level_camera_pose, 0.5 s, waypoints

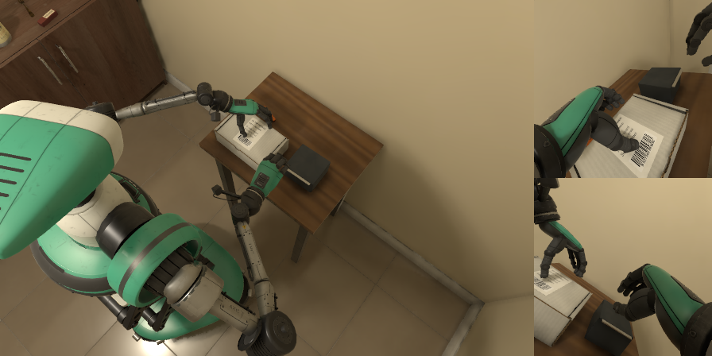R 18 1047 506, 36 70 61, 36 -71 60, 19, tips 15 30 125, 21 63 125, 4 64 126, -12 64 122, -28 66 110. L -39 1114 674, 32 91 -28, -94 25 -24, 77, tips 16 0 125, 21 -93 125, 4 -92 125, -13 -93 122, -27 -94 107. Base. Camera 1998, 0 92 40, 100 0 0
R504762377536570561536429560019t500500500i500500500m500500500r500500500l500500500 L490778419532591472406525476077t500500500i500500500m500500500r500500500l500500500 B500500500

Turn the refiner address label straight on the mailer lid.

Ri500499500r500499500l500501500 L489782417532591472406525476077t499500500i500499500m500499500l499500500
